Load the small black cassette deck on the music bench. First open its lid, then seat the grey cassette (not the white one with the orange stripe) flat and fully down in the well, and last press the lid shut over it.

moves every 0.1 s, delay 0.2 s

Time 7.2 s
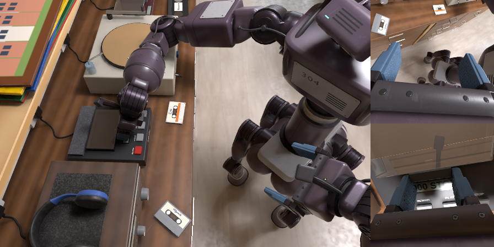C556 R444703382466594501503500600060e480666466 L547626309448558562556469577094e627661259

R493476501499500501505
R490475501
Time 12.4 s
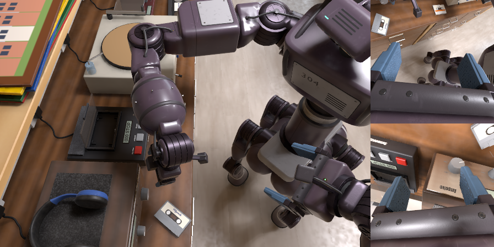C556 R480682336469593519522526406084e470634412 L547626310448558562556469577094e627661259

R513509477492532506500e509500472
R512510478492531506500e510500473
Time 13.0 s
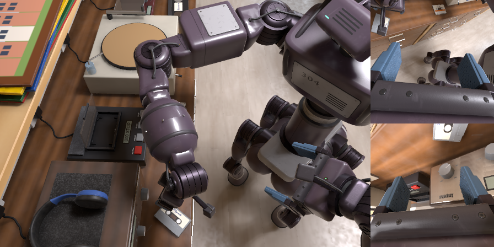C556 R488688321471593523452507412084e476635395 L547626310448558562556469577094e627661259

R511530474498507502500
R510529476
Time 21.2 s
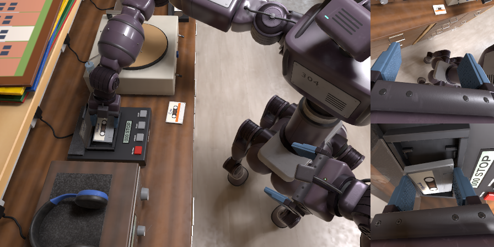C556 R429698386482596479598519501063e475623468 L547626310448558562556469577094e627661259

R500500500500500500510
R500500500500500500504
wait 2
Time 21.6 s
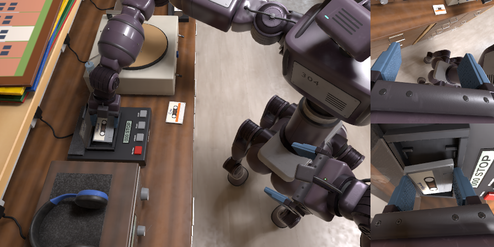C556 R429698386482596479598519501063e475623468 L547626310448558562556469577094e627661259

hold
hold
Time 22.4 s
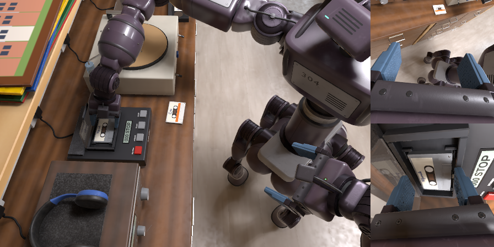C556 R429698386482596479598519501066e475623468 L547626310448558562556469577094e627661259

R507470498503501503460
R505464496505502506460
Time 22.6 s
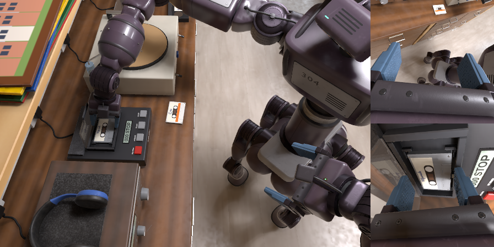C556 R429697386482596479598519501067e475622468 L547626310448558562556469577094e627661259

R500462495508504509460
R495463494510505512466e498489491
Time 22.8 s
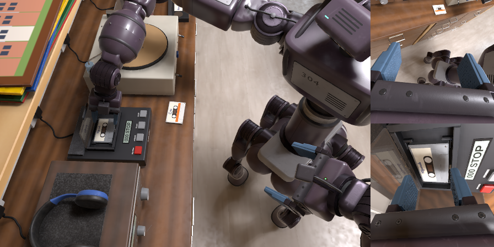C556 R431691386480596481598521500049e476620469 L547626310448558562556469577094e627661259

R487464494510505512500e496491486
R479467495509504511500e495494484
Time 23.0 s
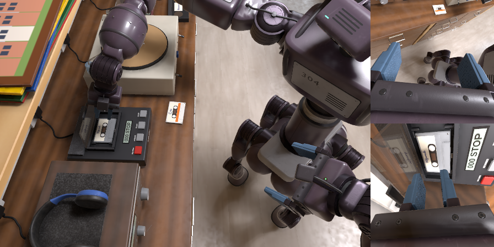C556 R431682385473595486596527499026e476618469 L547626310448558562556469577094e627661259

R470477498506503507500
R464490499503501503500
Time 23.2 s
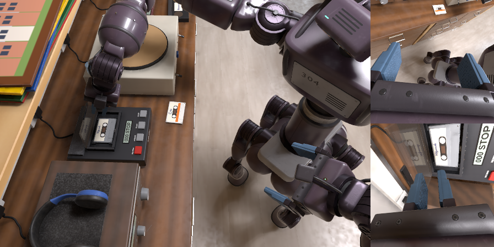C556 R428674383464593494593536498013e475615466 L547626310448558562556469577094e627661259

R465503500
R473513501
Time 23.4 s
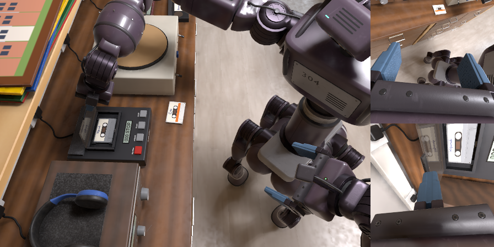C556 R422669383458591500591542498000e474615463 L547626310448558562556469577094e627661259

R485521501
R497525501
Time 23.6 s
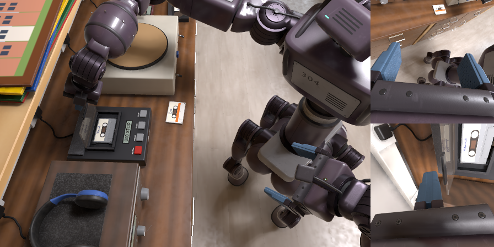C556 R415669383458591501591542498000e473616460 L547626309448558562556469577094e627661259

R511517499
R521507499
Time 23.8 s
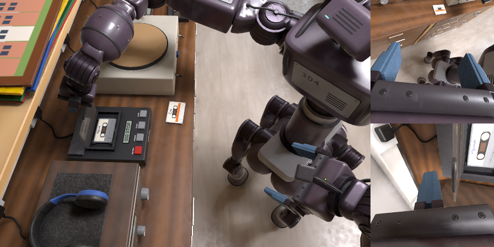C556 R411673383458591501591542498000e472618458 L547626310448558562556469577094e627661259

R527502499
R529506500
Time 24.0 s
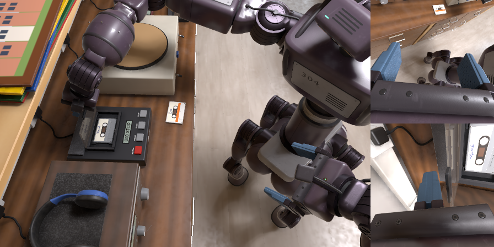C556 R413678383458591501591542498000e472620458 L547626309448558562556469577094e627661259

R529512499
R528517499
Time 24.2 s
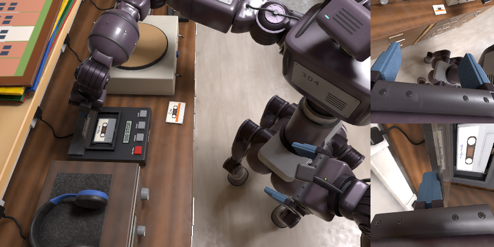C556 R418678383457590501590543498000e473619460 L547626310448558562556469577094e627661259

R525520499
R521522500e500502501
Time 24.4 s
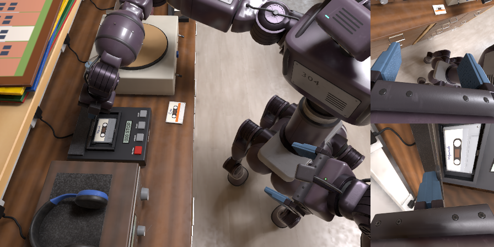C556 R425680382457590501590543498000e473619462 L547626310448558562556469577094e627661259

R517523500
R513522499
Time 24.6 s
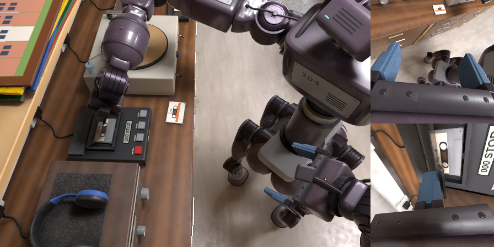C556 R430684382457590501590543498000e473620463 L547626310448558562556469577094e627661259

R509521500
R505517500
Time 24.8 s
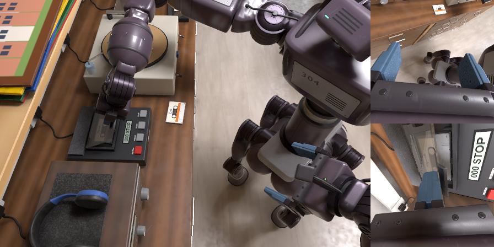C556 R434689382457590501590543498000e473620462 L547626310448558562556469577094e627661259

R503513500
R501510500
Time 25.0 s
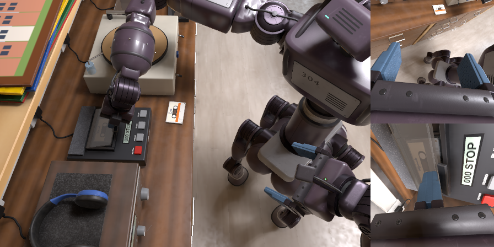C556 R436694382457590501590543498000e473622462 L547626310448558562556469577094e627661259

R500507500
R500505500
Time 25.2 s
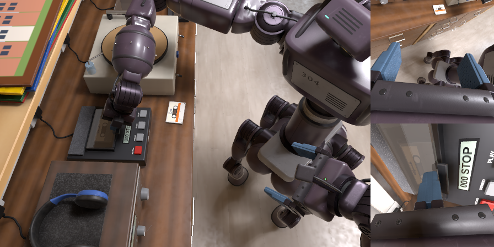C556 R437697382457590501590543498000e472624461 L547626310448558562556469577094e627661259

R500504500
R500503500
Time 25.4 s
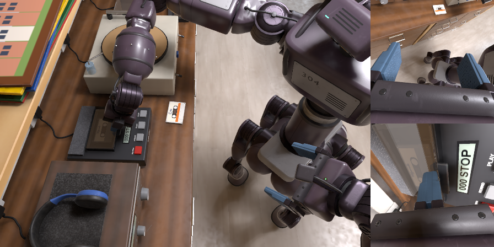C556 R437699382457590501590543498000e472624461 L547626310448558562556469577094e627661259

hold
hold
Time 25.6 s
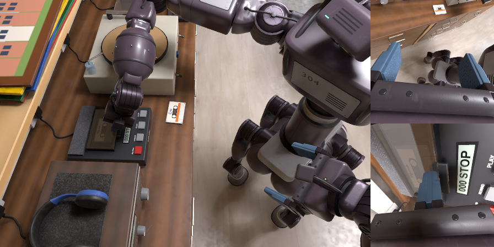C556 R437699382457590501590543498000e472625461 L547626310448558562556469577094e627661259

hold
R503490500
R507477500500500499540
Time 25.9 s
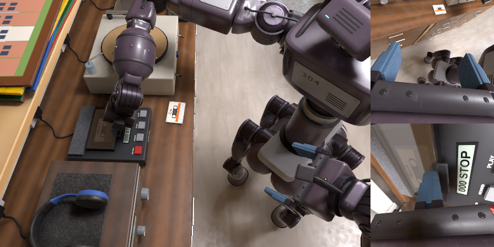C556 R437699382457590501590543498000e472625461 L547626310448558562556469577094e627661259

R516466499500500500540
R526463499500500500540
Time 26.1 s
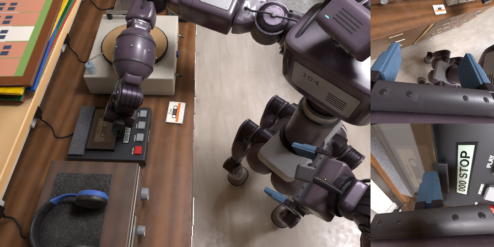C556 R437698382458591501591542498000e472624461 L547626309448558562556468577094e627662259

R533464499500500500540
R534468499500500500540
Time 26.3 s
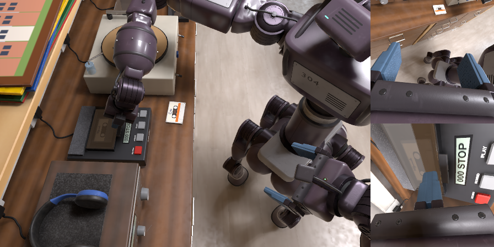C556 R440691382458591501591542498003e473621463 L547626310448558562556469577094e627661259

R530475499501500500540
R522482499501500500540
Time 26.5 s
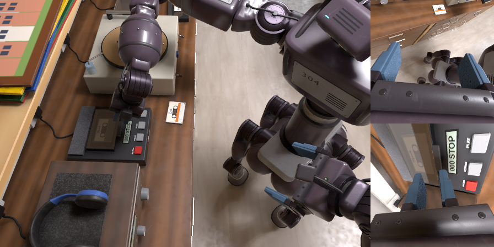C556 R447683382457591500590543498032e474618465 L547626310448558562556469577094e627661259

R511491500500501499533e501494499
R503497500e501494501
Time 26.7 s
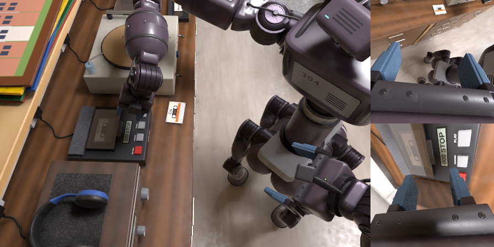C556 R454677382457590501590543498061e475616466 L547626310448558562556469577094e627661259

hold
hold
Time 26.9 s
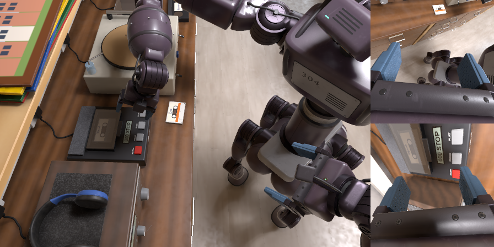C556 R457675382457591501590543498089e475615466 L547626310448558562556469577094e627661259

hold
hold
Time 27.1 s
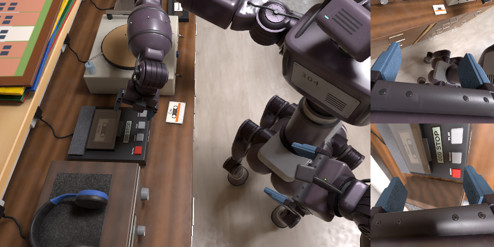C556 R457675382458591501591542497094e476614466 L547626309448558562556469577094e627661259

hold
hold
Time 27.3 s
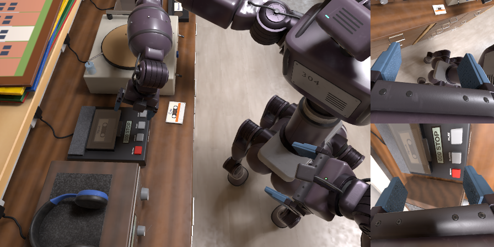C556 R457675382458591501591542497094e475614466 L547626310448558562556469577094e627661259

hold
hold
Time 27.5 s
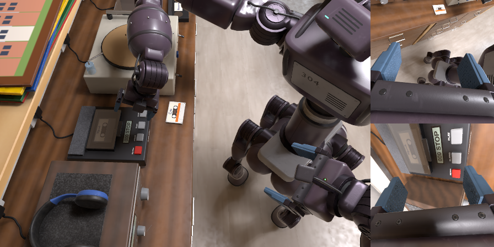C556 R457675382458591501591542497094e475614466 L547626309448558562556469577094e627661259

hold
hold
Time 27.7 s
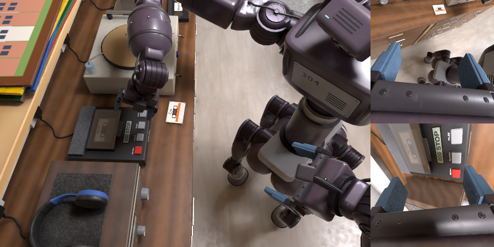C556 R457675382458591501591542497094e475614466 L547626310448558562556469577094e627661259

hold
hold
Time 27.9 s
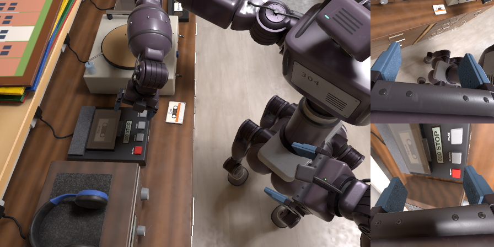C556 R457675382458591501591542497094e475614466 L547626310448558562556469577094e627661259

hold
hold
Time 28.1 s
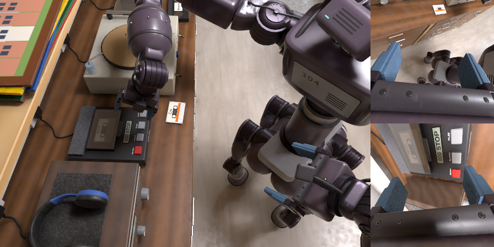C556 R457675382458591501591542497094e475614466 L547626310448558562556469577094e627661259

hold
hold
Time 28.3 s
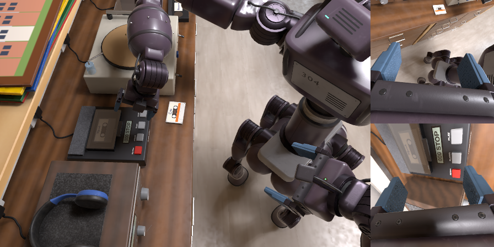C556 R457675382458591501591542497094e475614466 L547626310448558562556469577094e627661259

done
